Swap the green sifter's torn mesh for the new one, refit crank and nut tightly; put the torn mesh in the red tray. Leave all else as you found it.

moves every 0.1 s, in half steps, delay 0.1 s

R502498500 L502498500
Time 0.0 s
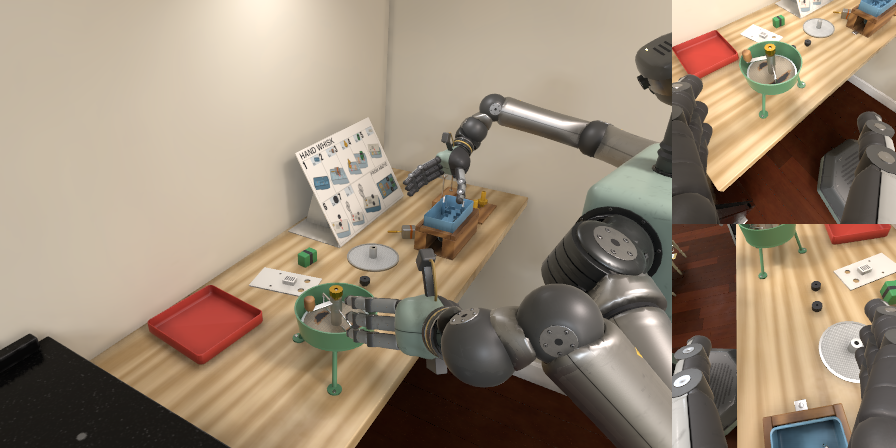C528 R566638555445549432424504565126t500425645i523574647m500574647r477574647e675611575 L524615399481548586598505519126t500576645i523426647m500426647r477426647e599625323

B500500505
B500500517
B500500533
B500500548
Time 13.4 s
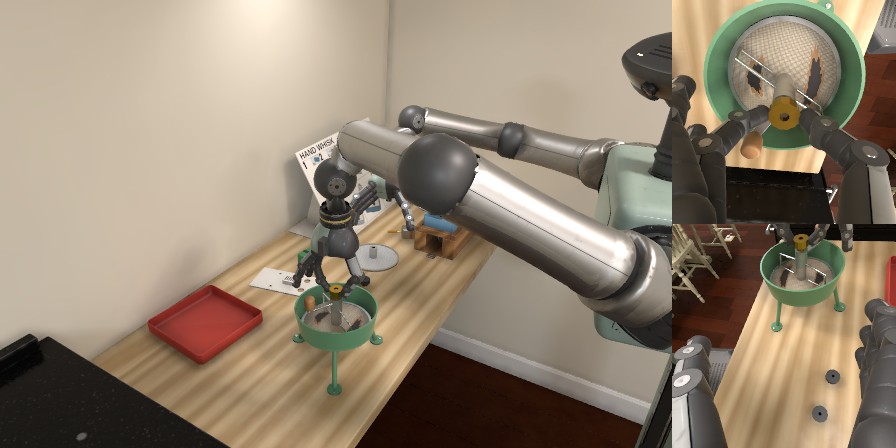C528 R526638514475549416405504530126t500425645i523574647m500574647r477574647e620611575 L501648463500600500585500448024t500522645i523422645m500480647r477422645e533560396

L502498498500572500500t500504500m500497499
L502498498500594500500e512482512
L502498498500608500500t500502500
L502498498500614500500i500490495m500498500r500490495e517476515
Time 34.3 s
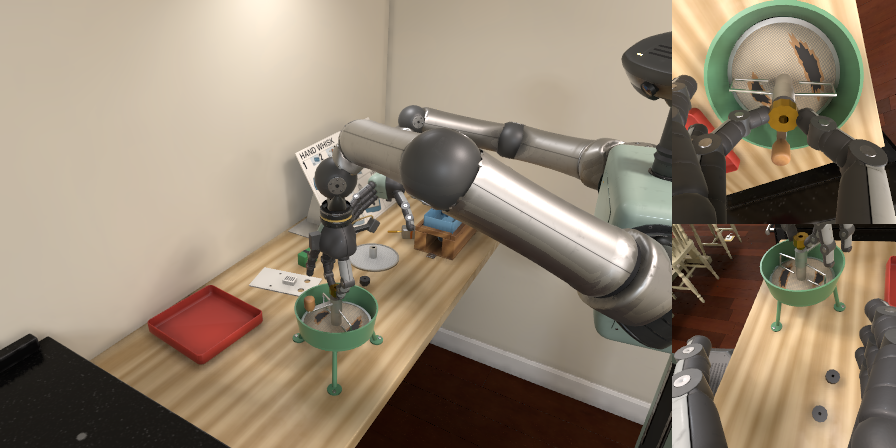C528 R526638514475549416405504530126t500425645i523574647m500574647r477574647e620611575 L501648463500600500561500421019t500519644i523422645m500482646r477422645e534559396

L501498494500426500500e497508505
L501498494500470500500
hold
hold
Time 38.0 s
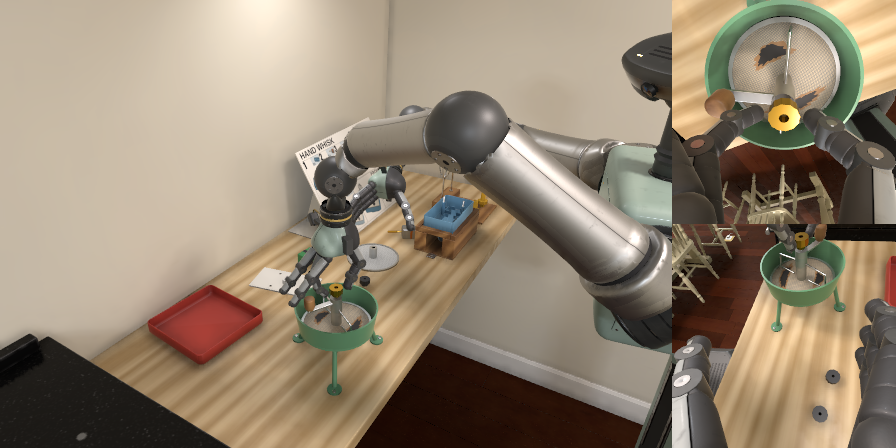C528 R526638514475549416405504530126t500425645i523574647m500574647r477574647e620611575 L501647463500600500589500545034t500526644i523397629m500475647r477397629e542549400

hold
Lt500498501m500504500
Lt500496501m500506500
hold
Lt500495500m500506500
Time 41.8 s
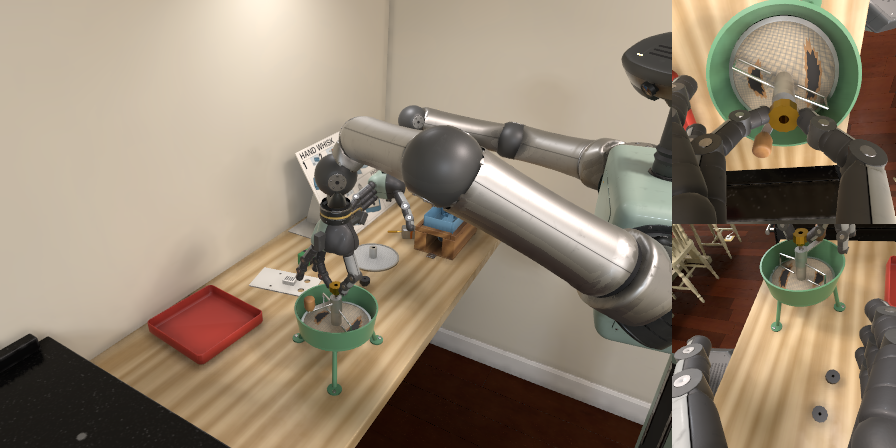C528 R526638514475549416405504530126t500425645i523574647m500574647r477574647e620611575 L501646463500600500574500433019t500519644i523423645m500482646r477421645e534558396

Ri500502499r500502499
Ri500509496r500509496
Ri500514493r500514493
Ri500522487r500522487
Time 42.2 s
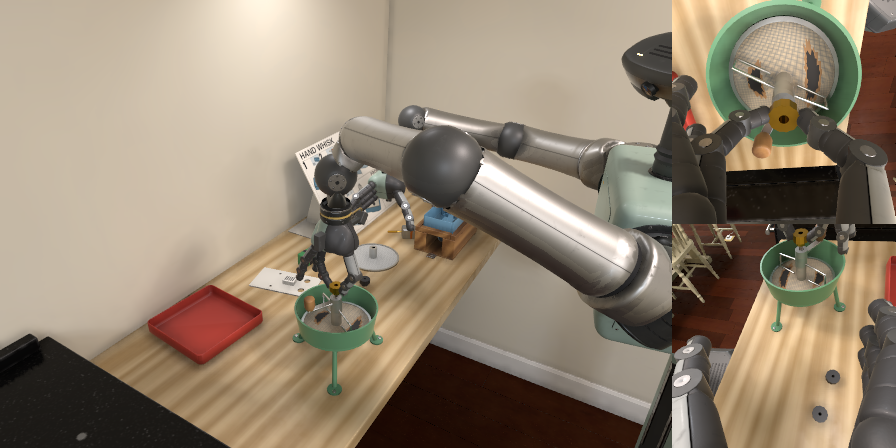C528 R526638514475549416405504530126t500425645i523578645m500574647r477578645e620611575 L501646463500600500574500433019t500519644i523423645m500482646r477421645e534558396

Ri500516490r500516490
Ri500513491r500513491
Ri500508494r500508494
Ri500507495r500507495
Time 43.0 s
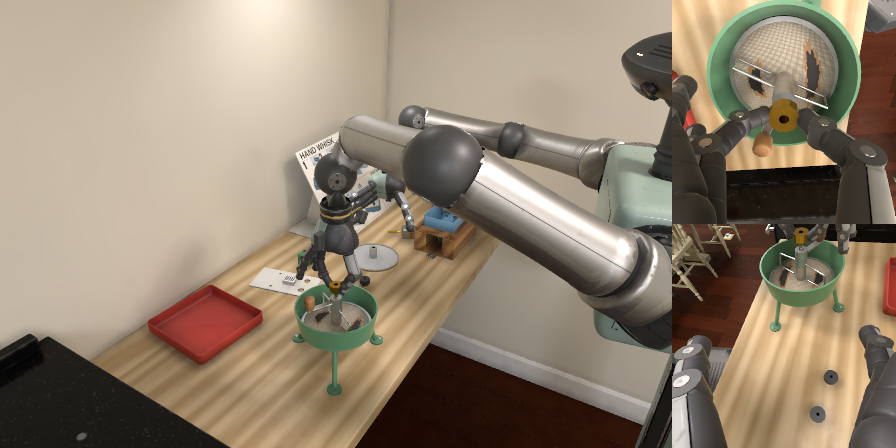C528 R525638514475549416404498528125t500427645i523602630m500570647r477602630e620611575 L501644463500600500574500433019t500519644i523423645m500482646r477421645e535557396

R491492479516476550500t500511500m500490500 L505450491502526500500t500480491m500532484e525464502
R488490474523472563500t500510500m500489500 L503456483500548500500e522468498
R485490470526468573500t500508500m500489500 L504476477498570500500m500531485e517476493
R485492468528464574500t500506499m500489499 L506494475500584500500e514480488
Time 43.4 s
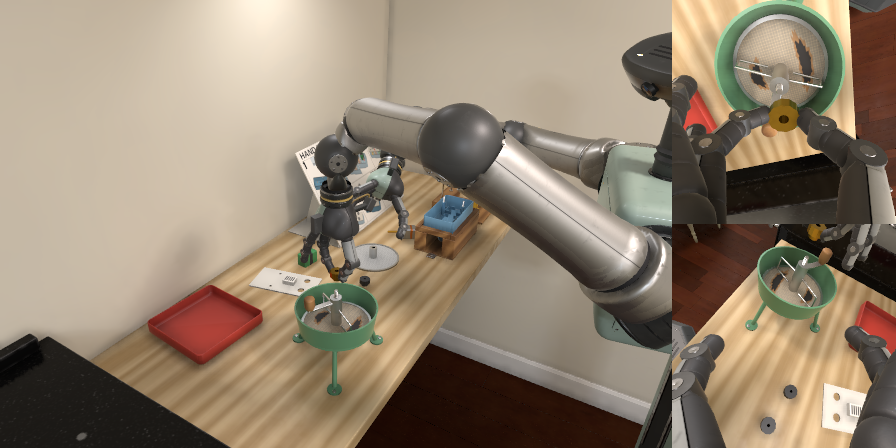C528 R523636510471550418409460508103t500438646i523602630m500559647r477602630e620610575 L502636461500600500554500416020t500519644i523423645m500482646r477421645e539551395

R485490468528464574500t500505499m500489499 L506500473500588500500
R485490468530464574500t500506500m500489500 L506498473500590500500t500481492
R485490468532464574500t500507500m500489500 L506498475500590500500e503496483
R485490468534462573500t500509500m500494500 L506498475500590500500e497504480
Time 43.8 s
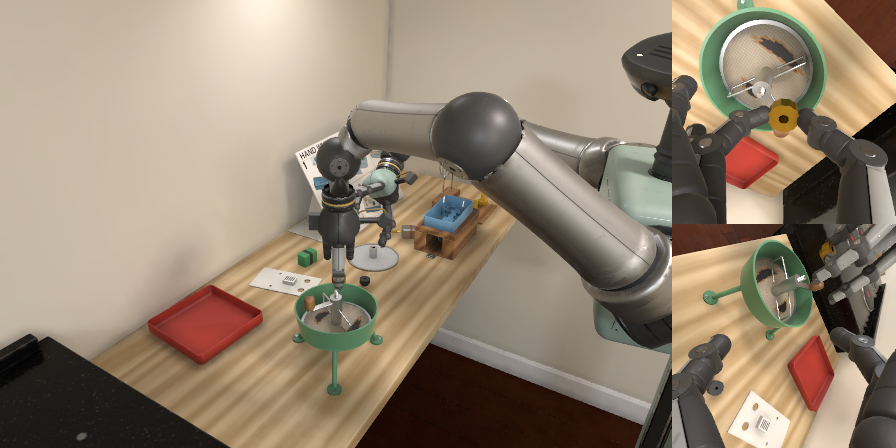C528 R518635502464551422453418468082t500445645i523601630m500545647r477601630e619607575 L503636455500600500482500402020t500519644i523423645m500482646r477421645e542547390

R485488468534462573500t500509500m500495500 L506500473498588500500e499500484
R485490468536464571500t500509499 L504500473498588500500e499502482
R485490470538464571500t500505500m500499500 L504500473500590500500e499502482
R485490470540462570500t500502500i500500499m500491499r500500499 L501504471500590500500e495508481
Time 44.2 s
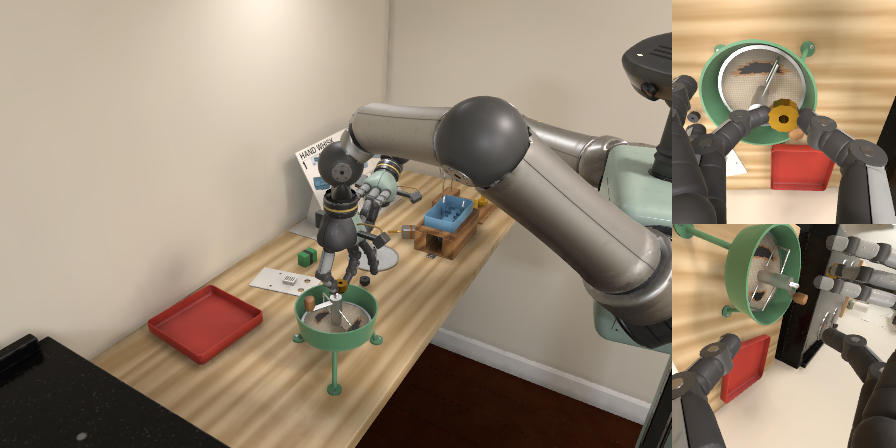C528 R515633497459551425504418442070t500453645i523601630m500541646r477601630e618604574 L503636450500600500430500428020t500519644i523423645m500482646r477421645e542547386

R485490468540460568500t500498500i500501499m500499500r500501499 L497508470498590500500e495506485
R485492470541462566500t500501500 L491514469498590500500e492510487
R485490470544462568500t500504500 L481520469500590500500e490516486
R485490468544460568500t500508500i500501499m500491499r500501499 L466538465500580500500e478534487
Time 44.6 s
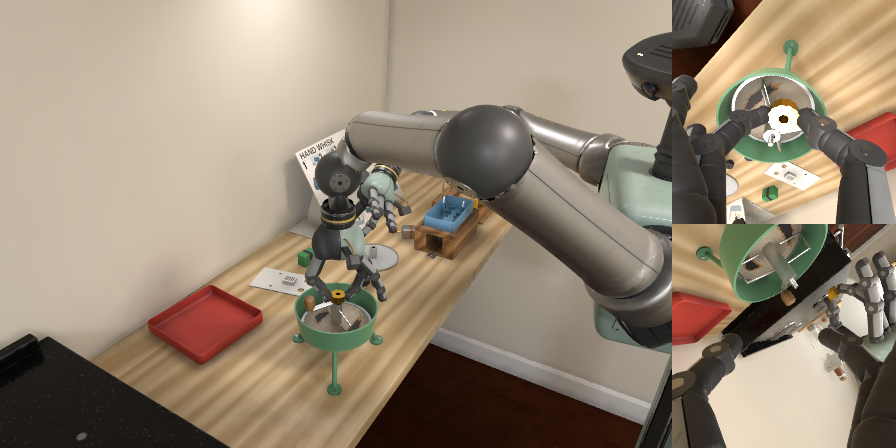C528 R511631490454553428557456431067t500454645i523600632m500538646r477600632e615600573 L501639444500600500401500488020t500519644i523423645m500482646r477421645e541548381

R485490468545460566500t500501500i500502498m500501500r500502498 L444556465500560500500e465550496
R483490470547460565500t500502500 L427572463500540500500e457562507
R483490470547462563500i500504496r500504496 L420578467498524500500e456572513
R485492470549462561500 L420578471498512500500e459572523
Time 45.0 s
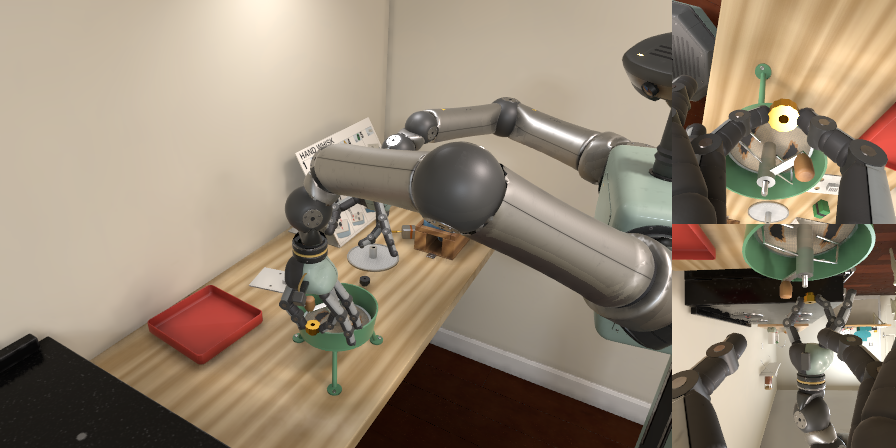C528 R506630484449554433584514447063t500458645i523600632m500538646r477600632e611594570 L488652436500600500404500528020t500519644i523423645m500482646r477421645e535557379

R487492470551460561500 L420576473500508502500e464574526
R487490470551458561500i500503498r500503498 L427578474500508502500e468574530
R485494470550458559500 L442582477500506502500e470578529
R485496470552460558500i500503497r500503497 L459580486500504502500e478572524
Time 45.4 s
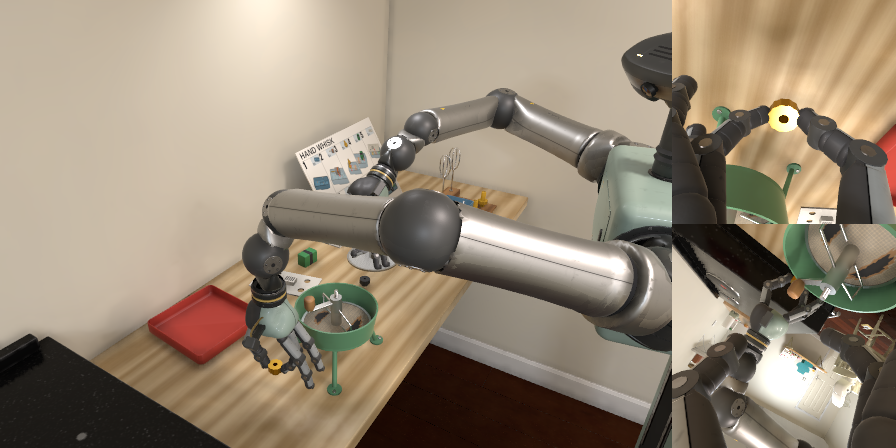C528 R503628477445554437576564488064t500458645i523601631m500539646r477601631e606587566 L471670430501600500406501534020t500519644i523423645m500482646r477421645e527573384

R485500472554460558500i500501499r500501499 L483576495e483566517
R487500472554458556500i500501499 L498560500e487556510
R487502470555458554500 L504540501
R485506470557460553500 L504520501
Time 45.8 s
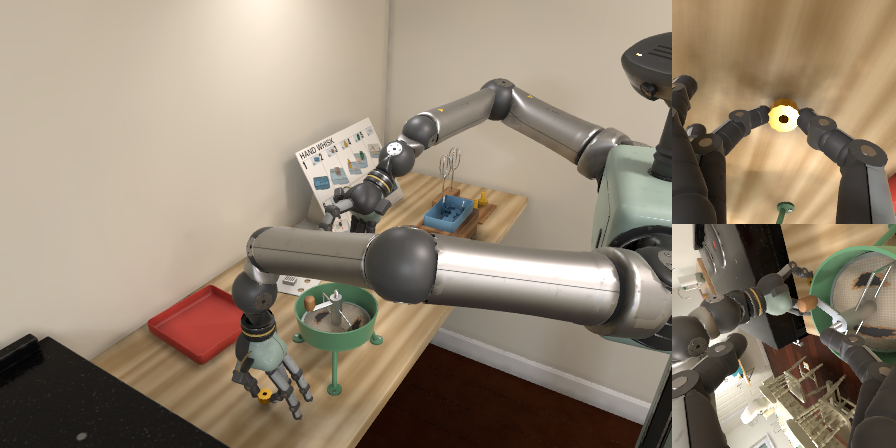C528 R498628471440555442539583539064t500458645i523603629m500539646r477602629e602580561 L467686429501600500406501535020t500519644i523423645m500482646r477421645e523587386

R485510470557458553500e473466460
R485514472557458551500 L504500499
R485518472559458549500
R485522472561458549500
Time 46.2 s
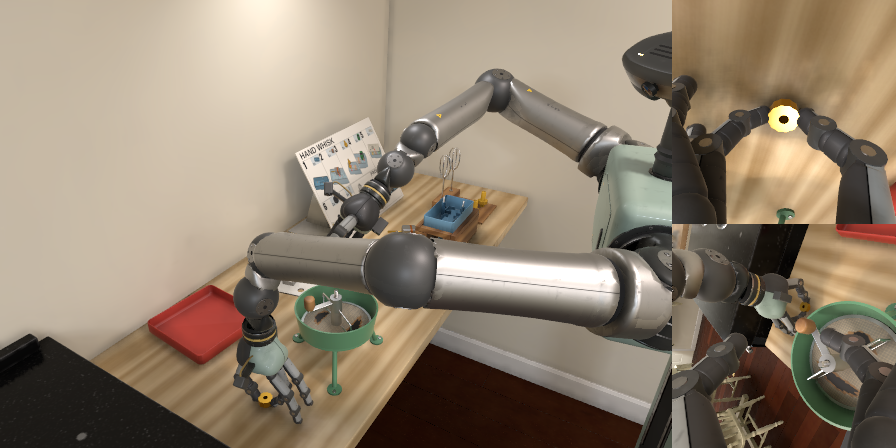C528 R494631465436556447491563577064t500458645i523603629m500539646r477602629e597573553 L467687429500600500406500535020t500519644i523423645m500482646r477421645e523588386

R485522470560458547500
R488524474557460541500
R488522478548466535500
R491518483537474526500
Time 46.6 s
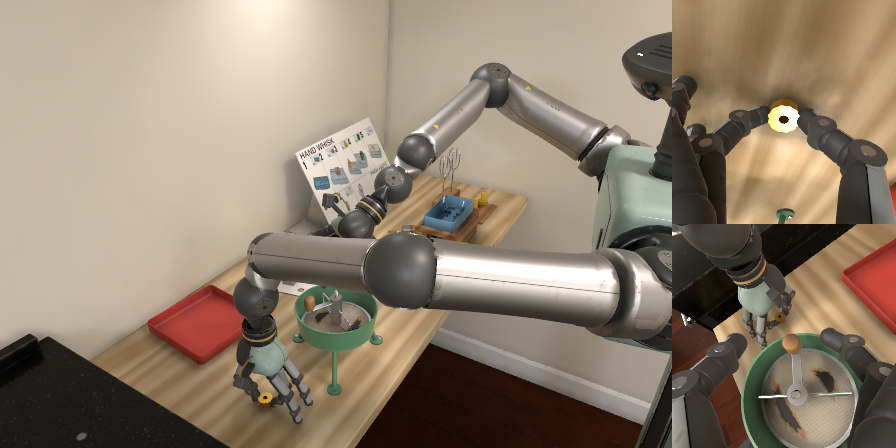C528 R491637459433557452452515586064t500458645i523603629m500539646r477602629e591567543 L467687429500600500406500535020t500519644i523423645m500482646r477421645e523588386

R496512490523484516500
R499506496514492510500
hold
hold
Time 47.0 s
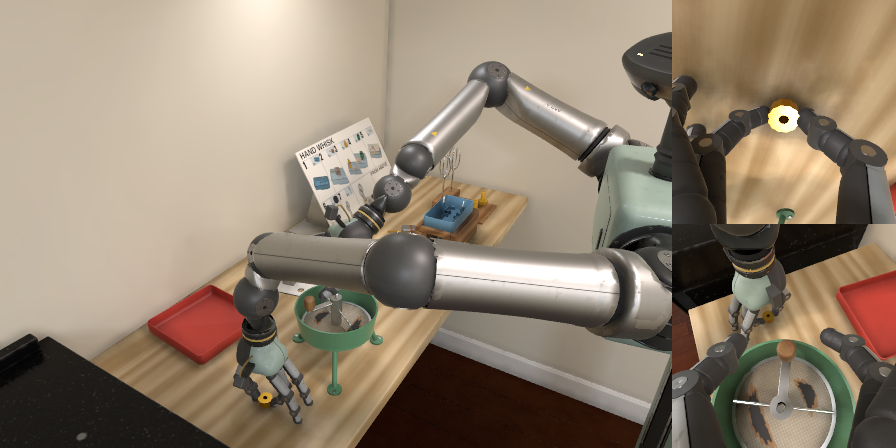C528 R489639457432557455442495581064t500458645i523603629m500539646r477602629e589566537 L467687429500600500406500535020t500519644i523423645m500482646r477421645e523588386

hold
hold
R504498499
R506496499
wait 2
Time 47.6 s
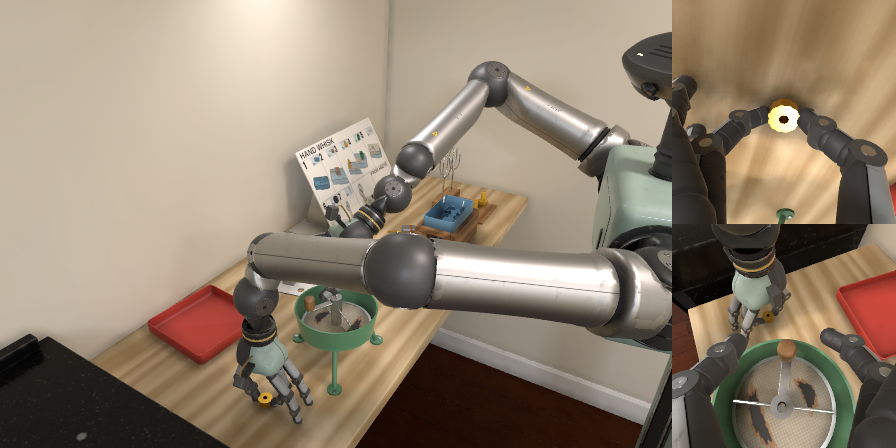C528 R490639456432557455442496581064t500458645i523603629m500539646r477602629e589565537 L467687429500600500406500535020t500519644i523423645m500482646r477421645e523588386

R502498502500498500500
hold
R502500502t500501500m500499500 L504500501500502500500t500485494m500525488
R500510500t500505500m500495500e495504493 Lt500494498m500510497
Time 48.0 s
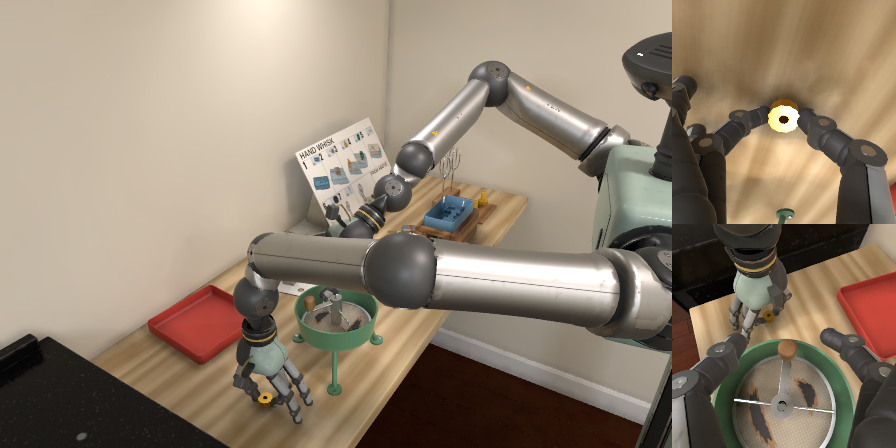C528 R490639457432557454441496581064t500458645i523603629m500539646r477602629e589565537 L467687429500600500406500535020t500519644i523423645m500482646r477421645e523588386

R498522500 Lt500501500m500500501
R498530500t500505500m500495500 Lm500499500
R498534502t500505500m500495500
R498530502t500505500m500495500 Lt500501500m500500499
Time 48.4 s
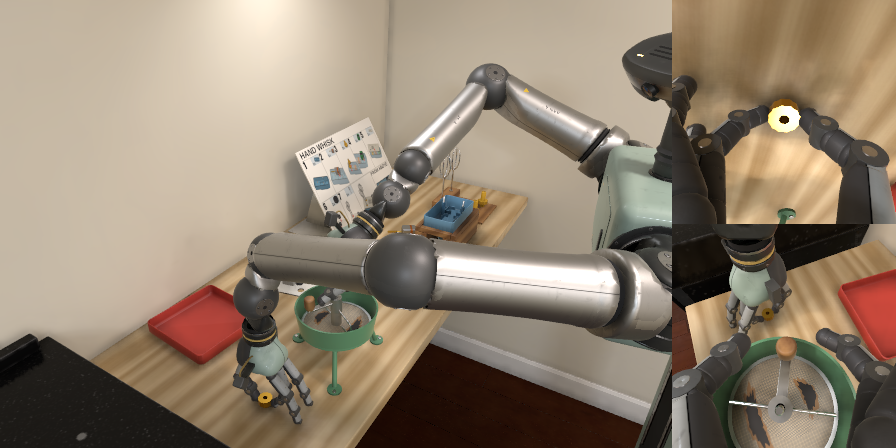C528 R489643456432557454442496581056t500462645i523603629m500535646r477602629e587567536 L467687429500600500407500536023t500521644i523423645m500480647r477421645e523588386

R498522500t500505500m500495500 Lt500503500i500497499m500497500r500497499
R500512500t500505500m500495500 L504494499t500507500i500491496m500493500r500491495
R502502502t500505500m500495500 L502492500t500510500i500484491m500491500r500487492
Rt500505500m500495500 L502476502t500506500i500484490m500494500r500485490
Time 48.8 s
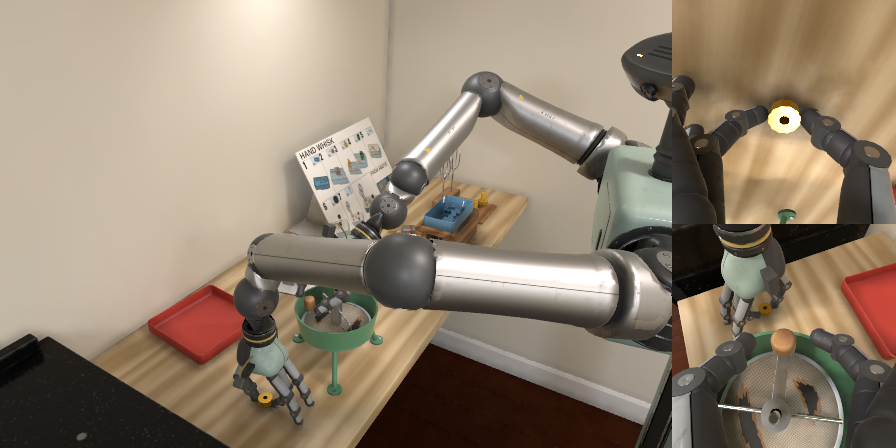C528 R488649456432557454441496581045t500467645i523603629m500530647r477602629e585571536 L467687429500600500407500536029t500524645i523420644m500478647r477418644e523588386

Rt500506500m500495500 L504458501i500485490r500488491
Rt500506500m500495500 L504442501i500489492r500489492
Rt500506500m500495500 L502436500r500493494
Rt500506500m500495500 L502444500i500496497
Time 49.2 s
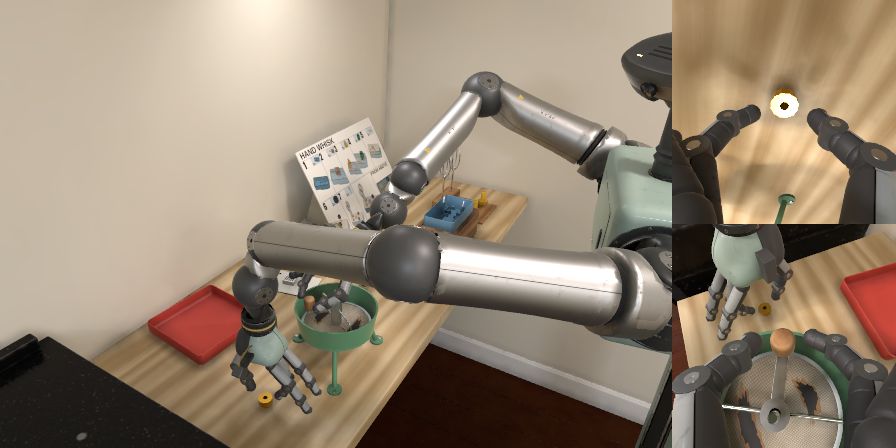C528 R488649457432557454442496581034t500473645i523603629m500524647r477602629e585571536 L467680429500600500407500536040t500530645i523401632m500472647r477402633e524584385

Rt500506500m500495500 L504460501r500499499
Rt500506500m500495500 L504478501r500496496
Rt500506500m500495500 Lr500496496
Rt500506500m500495500
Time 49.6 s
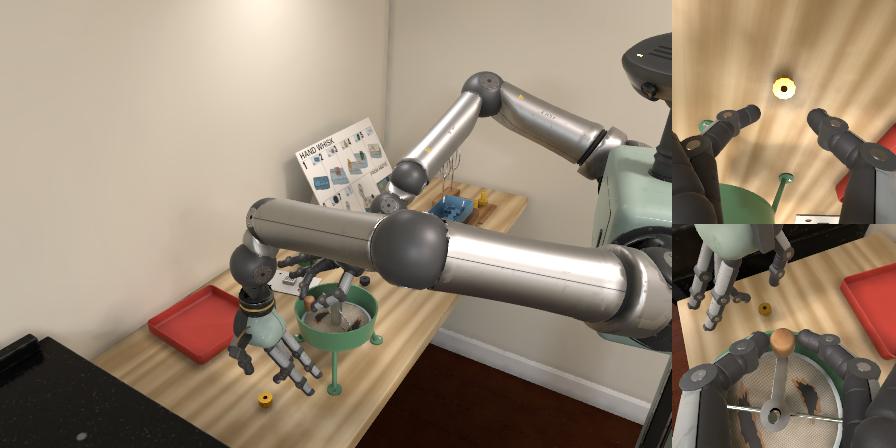C528 R488649457432557454442496581020t500480645i523603629m500518647r477602629e585571536 L467671429500600500407500536040t500530645i523397629m500472647r477400632e525580385

Rt500501500m500498500 Lr500498498
Rt500503498i500499501m500495498r500499501
Rt500506497i500494505m500489496r500495504 Lr500498498
Rt500510496m500486494r500494505
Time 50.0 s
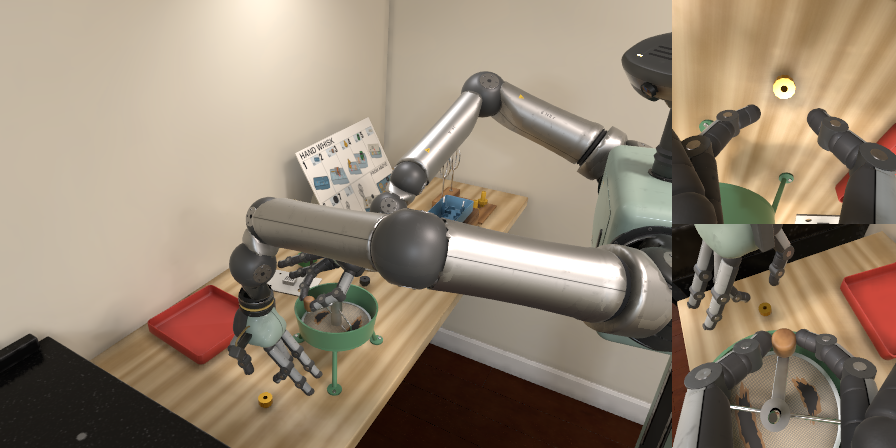C528 R488649457432557454442496581018t500481645i523603629m500517647r477602629e585571536 L467671429500600500407500536040t500530645i523397629m500472647r477401633e525580385

Ri500494505r500494505 L505498503
Ri500494505r500494505 Lr500495496
Ri500494505m500487495r500494505
Ri500493505r500493505
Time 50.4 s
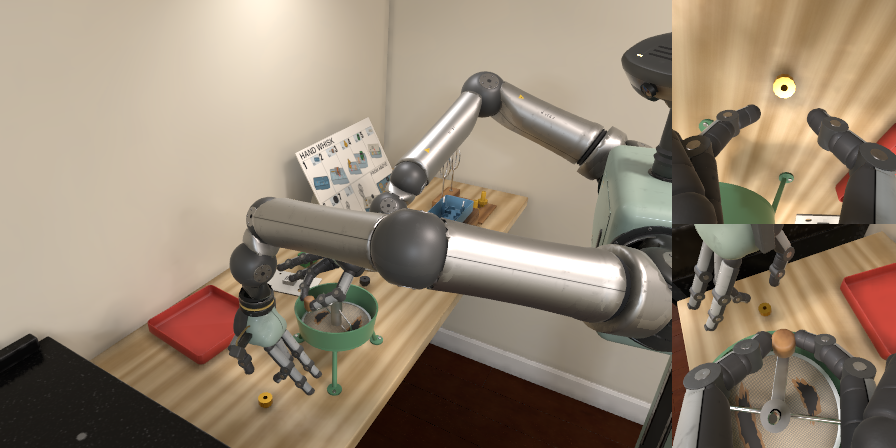C528 R488649457432557454442496581016t500482645i523596635m500515646r477596635e585571536 L467671430500600500407500536040t500530645i523397629m500472647r477402634e525580385

Ri500493504r500494504
Lt500501500i500498498m500499500r500501501
Ri500495503r500496502 Lr500505504
Ri500493504r500496502
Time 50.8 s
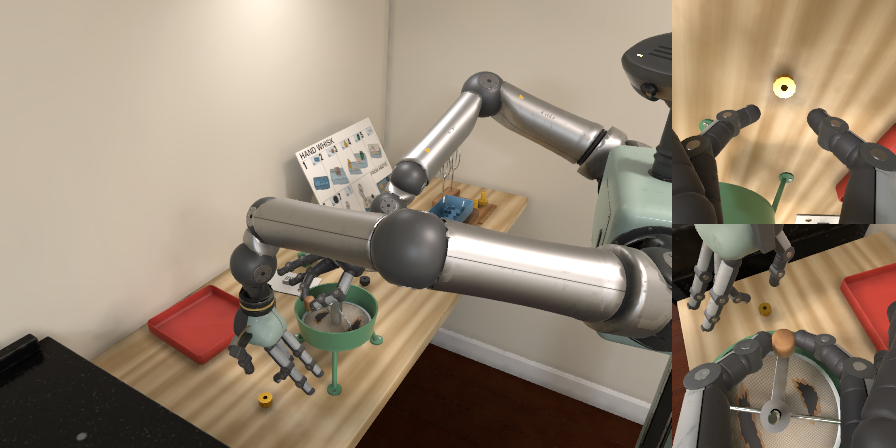C528 R488649457432557454442496581016t500482645i523587640m500515646r477588640e585571536 L467671430500600500407500536041t500530645i523397629m500472647r477399631e525580385

Li500498498m500499500r500505504
Rr500496502 Lr500506504
Ri500497501r500495502 Lr500506504
Lr500506504
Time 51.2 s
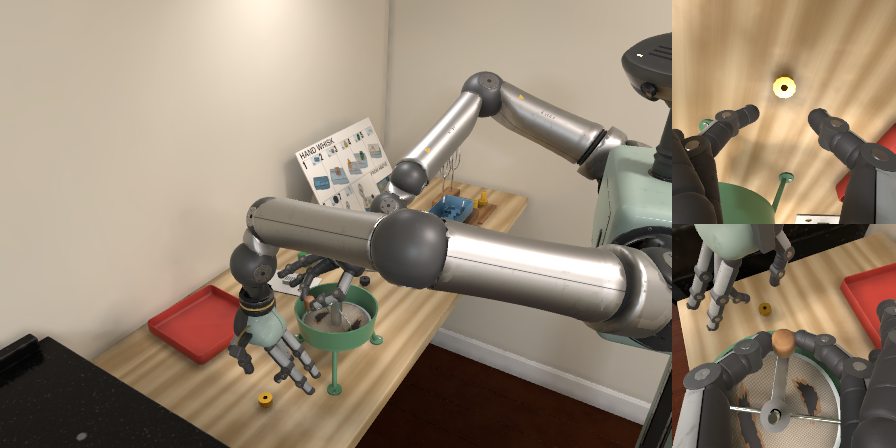C528 R488649457432557454442496581016t500482645i523581644m500515646r477584643e585571536 L467671430500600500407500536042t500530645i523397628m500471647r477406636e525580385

Ri500498501r500496502 Lr500506504
Li500498498r500506504
Lr500506503
Lr500506503
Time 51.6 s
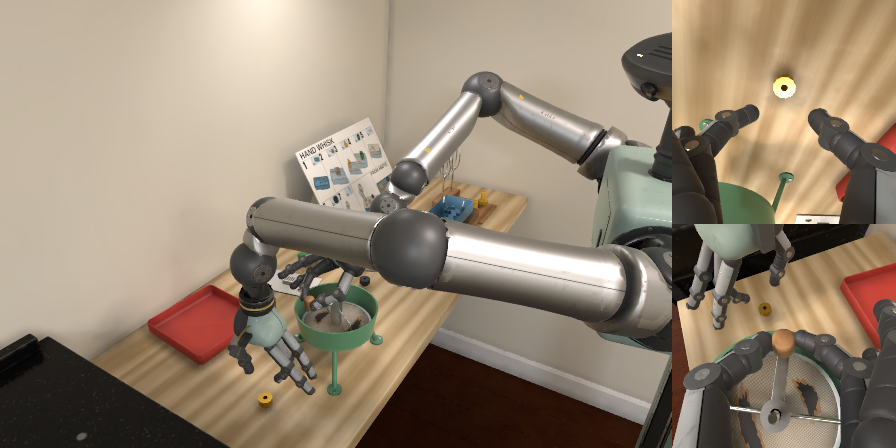C528 R488649457432557454442496581016t500482645i523579645m500515646r477579645e585571536 L467671430500600500407500536042t500530645i523396628m500471647r477413641e525580385

Li500498498r500506503
Lr500506503
R502492502t500515495i500501499m500479491r500501499 L504494501500506502500i500499499r500515506
R502476502t500522490i500502499m500468483r500502499 L509486507505520505500r500515506
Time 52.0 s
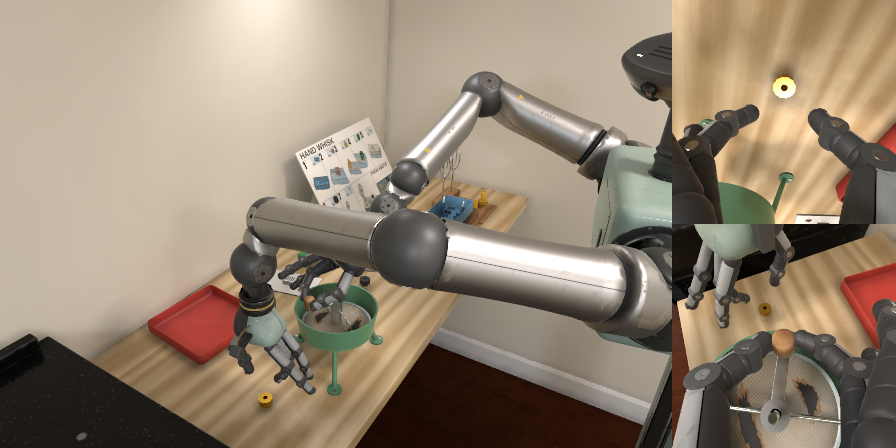C528 R488649457432557454442496581016t500482645i523579645m500515646r477579645e585571536 L467671430500600500407500537042t500530645i523395627m500471647r477421645e525580385

R504456501t500524488i500501499m500465480r500501499 L516476512508538511500r500515505
R504436499t500524488i500499500r500499500 L523466515511556518500r500516504
R502426502 L527458518514568524500r500516504
R497416509500502500500 L530454519513576528500r500516503
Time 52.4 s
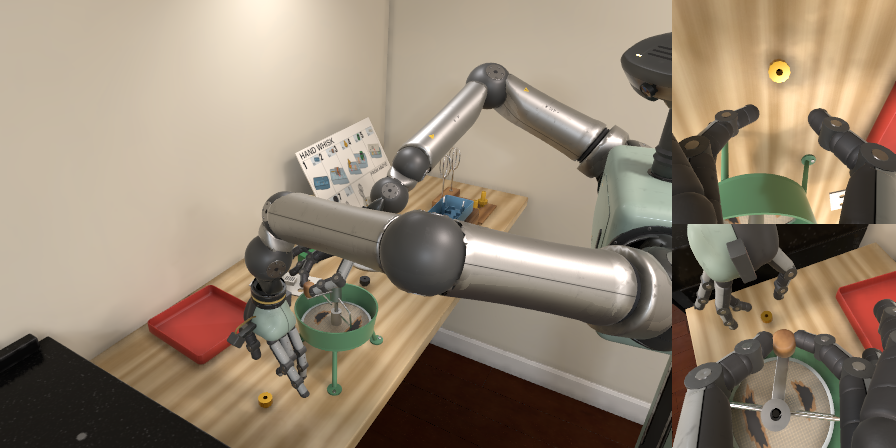C528 R488639457432557454442496581014t500483644i523579644m500515646r477579644e588566536 L470666432491599509425488565042t500530645i523395627m500471647r477440651e527576376

R488422528500508500500r500499501 L530452523509580533500r500516502e523490429
R477442558500516500500 L530452523506580537500r500516501
R467462580500522500500 L531454525503576540500r500516500
R462472589500526500500 L533454527499576543500r500516500
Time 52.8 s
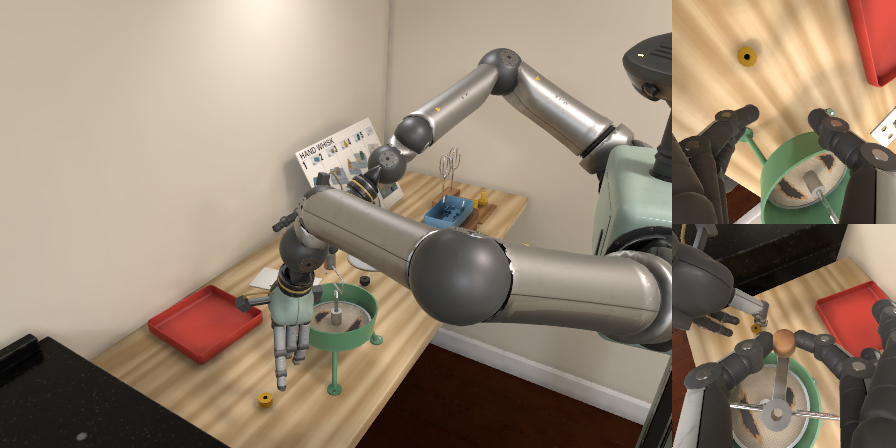C528 R484624465428557460449496586014t500483644i523578645m500515646r477578645e593559538 L476655437475594525479470593042t500530645i523395627m500471647r477458653e533572359

R462476591500526500500 L538456532496574547500r500516499
R462476589500526500500 L542456536494572550500r500515498
R462476587500526500500e501496496 L552458542492568552500r500515497e521492470
R462476589502526502500 L564460554491564556500r500515496
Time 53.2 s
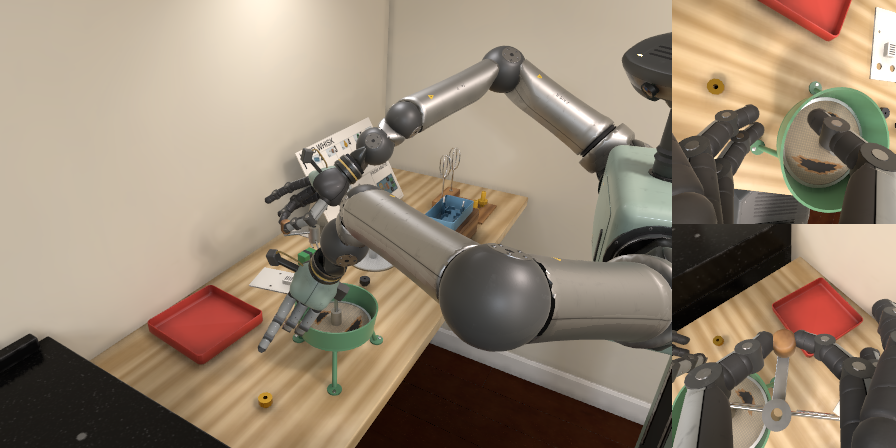C528 R475619485422557474466496594014t500483644i523578645m500515646r477578645e595558540 L483646445461583540542477588042t500530644i523395627m500471647r477477652e538571348

R464476589502526502500 L571466561490552550500r500515496
R462476591500526500500 L571476563492538538500r500514495
R463478585500524500500 L560488555496522525500r500514494
R468482574500522500500 L543496540500512514500r500514494
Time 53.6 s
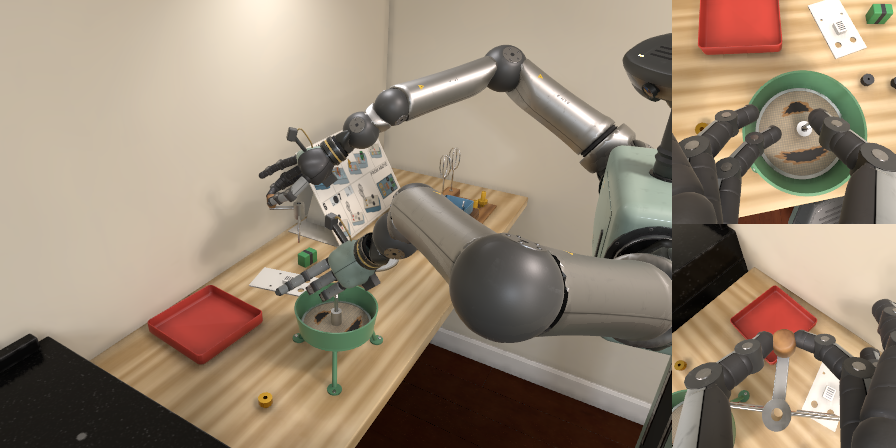C528 R465614508419557491487496599014t500483644i523578645m500515646r477578645e595558539 L499640459450570551574503567042t500531645i523395627m500471647r477496646e540567349

R475484559500518500500 L526498522501504506500r500513493
R482486541500514502500 L511498508r500513492
R492490526502508502500 L504498501500500500500r500510493
R498494512 Lr500507494
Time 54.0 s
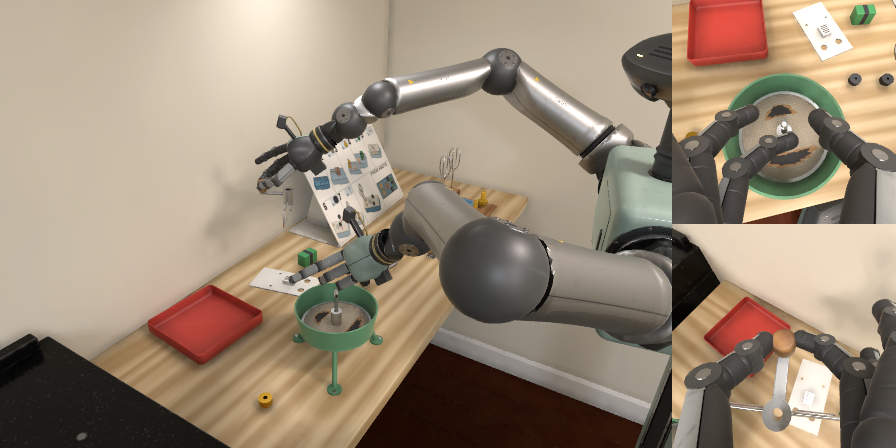C528 R461612517418557500497496600014t500483644i523578645m500515646r477578645e593559537 L502639462449568553575505566042t500531645i523395627m500471647r477509639e539566352

R502496502500502500500 Lr500505495
Lr500504495
Lr500503495
Lr500498498
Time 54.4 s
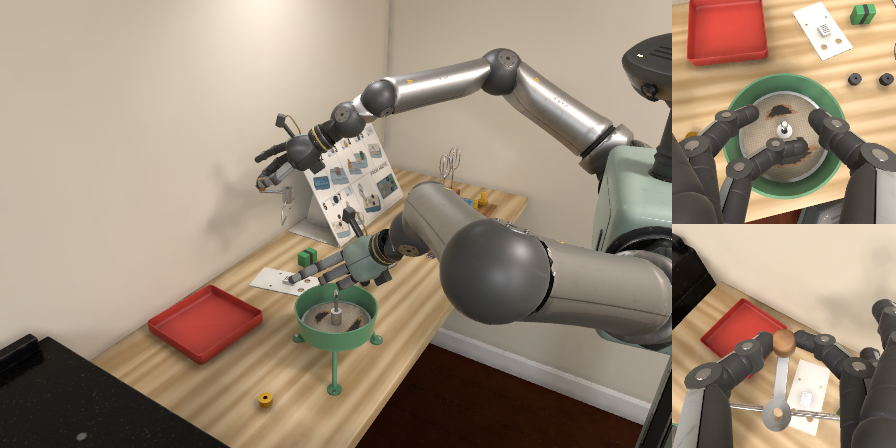C528 R461611518418557501498496600014t500483644i523578645m500515646r477578645e593559537 L502640461449568553575505566042t500531645i523395627m500471647r477516632e539566352

Lr500502496
Lr500503495
Lr500504494
Lr500503495
Lr500502495
Lr500502495
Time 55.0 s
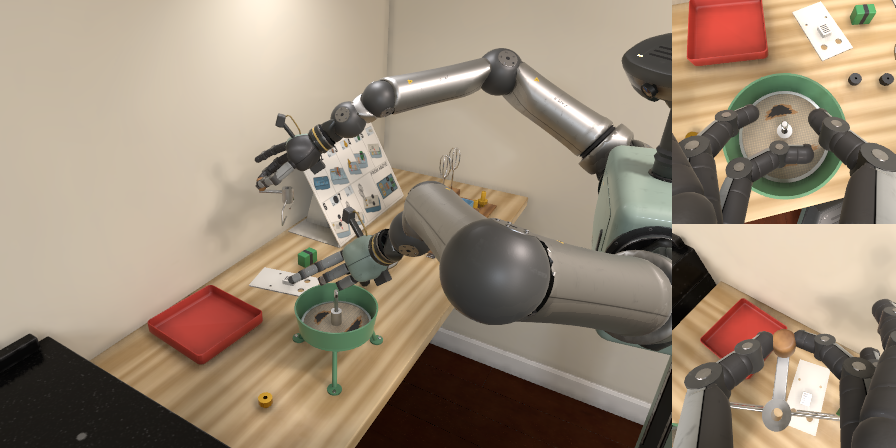C528 R461611518418557501498496600014t500483644i523578645m500515646r477578645e593559537 L502640461449568553575505566042t500531645i523395627m500471647r477520623e539566352

Lr500502495
Lr500501495
Lr500501495
Lr500501495
Lr500501495
Lr500501495
L504506501r500501495
L504524501r500500495e491508508
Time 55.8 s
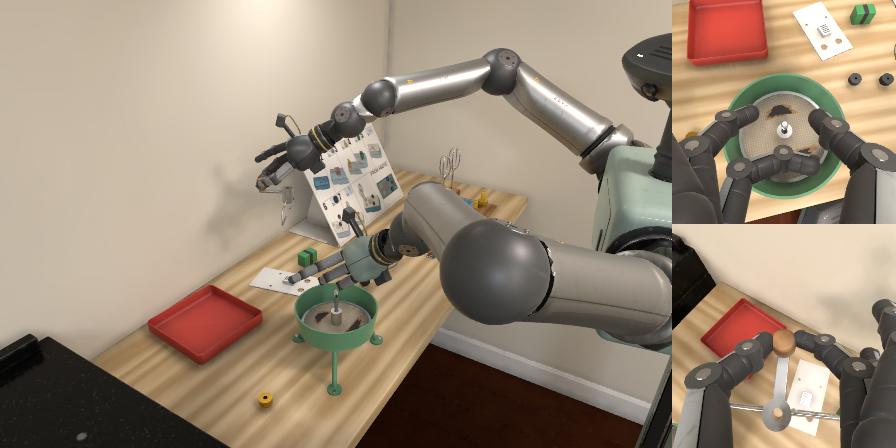C528 R461611518418557501498496600014t500483644i523578645m500515646r477578645e593559537 L502640461449568553575505566042t500531645i523395627m500471647r477522613e539566352

L502544500r500500495e486518512
R502498502 L502560500r500500496e482528511
L502570500r500500495e477546508
L504570499r500500495e474564504
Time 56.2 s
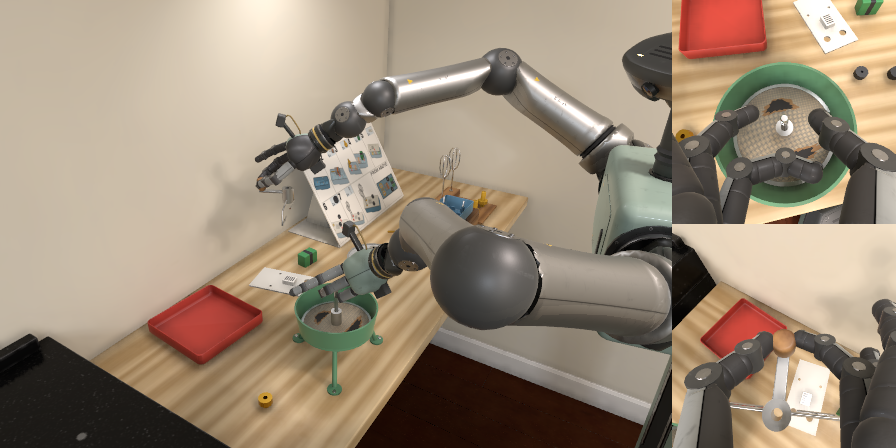C528 R461611518418557501498496600014t500483644i523578645m500515646r477578645e593559537 L502649462449568552575505566042t500531645i523395627m500471647r477523607e536570353

L504560499
L502542500r500499496
L502524500r500499496
L504510501r500499496
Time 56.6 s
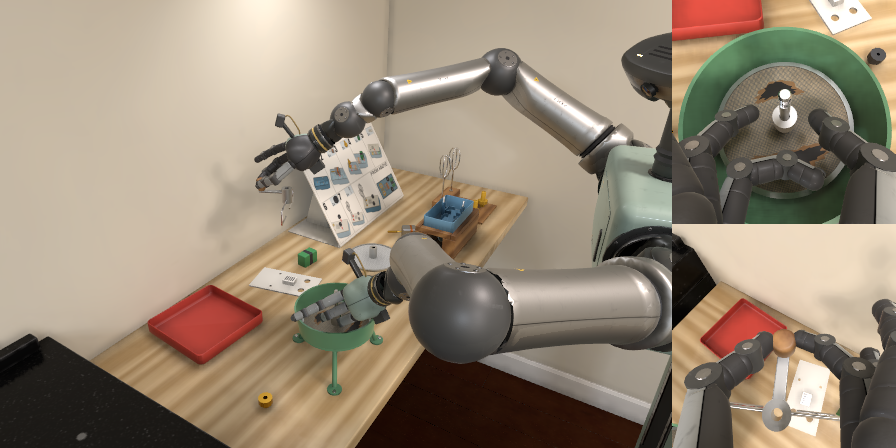C528 R460611518418557501498496600014t500483644i523578645m500515646r477578645e593559537 L502662461449568553575505566042t500531645i523395627m500471647r477523602e532580354

hold
hold
Ri500499501m500465479
Lt500487500m500508501
hold
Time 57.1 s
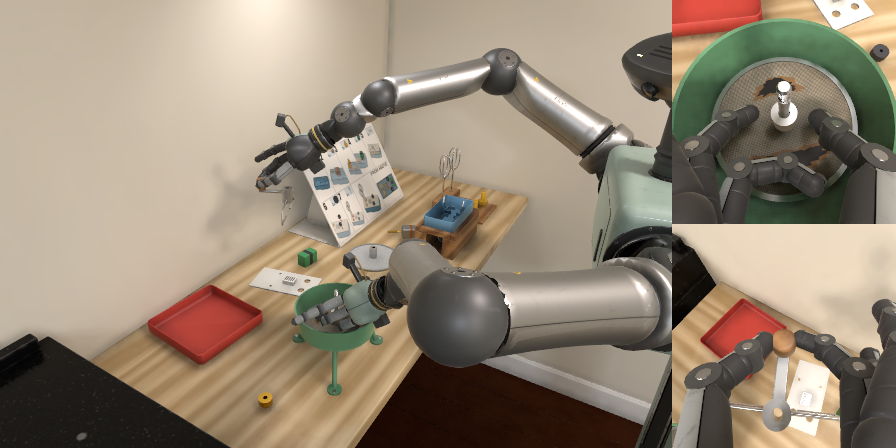C528 R461611518418557501498496600014t500483644i523578645m500515646r477578645e593559537 L502664462449568553575505566042t500531645i523395627m500471647r477522598e532581354

Lm500508500
Lm500510499
hold
L502498500
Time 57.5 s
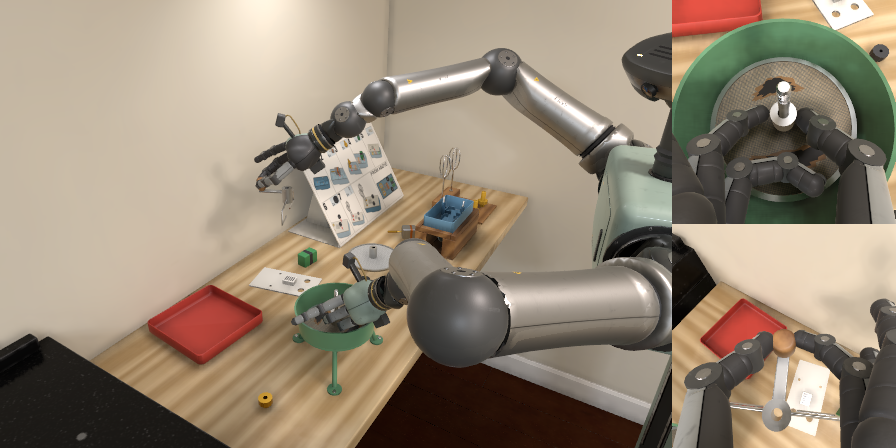C528 R461611518418557501498496600014t500483644i523577645m500515646r477578645e593559537 L502663462449568553575505566020t500519645i523395627m500481647r477522598e532581354

Lm500505500
Lt500498500m500507499
Lm500509499
Lt500496500m500510498
Lt500495500m500510497
Lt500493499m500509496
hold
L502492502
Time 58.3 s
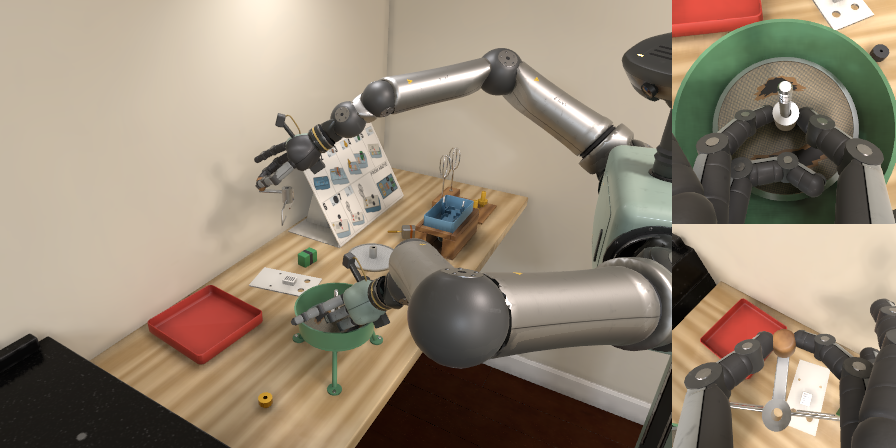C528 R461611518418557501498496600014t500483644i523577645m500515646r477578645e593559537 L502663461449568553575505566016t500519646i523395627m500485648r477522598e532581354

L502476502
L502456502
L502438502
L502424502
